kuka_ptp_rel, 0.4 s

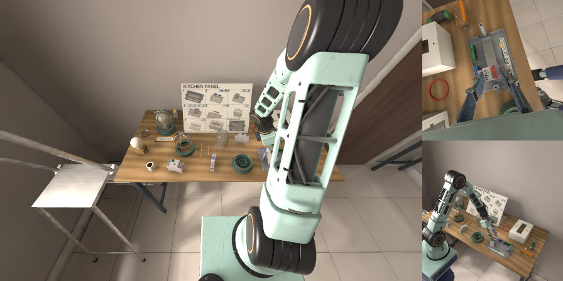R joints 8 29 0 123 -51 35 126, 425 -185 87, 0 -46 -89, -100 0 0, 44. Torso joints 414. Base. Head 0 50. Camera -3 135 685, 64 0 -77, 0 -100 0

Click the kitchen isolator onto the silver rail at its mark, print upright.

PTP_REL {A1 -0.76, A2 2.24, A3 -0.86, A4 -0.53, A5 -1.24, A6 -1.27, A7 1.78}
GRIP(35.5)
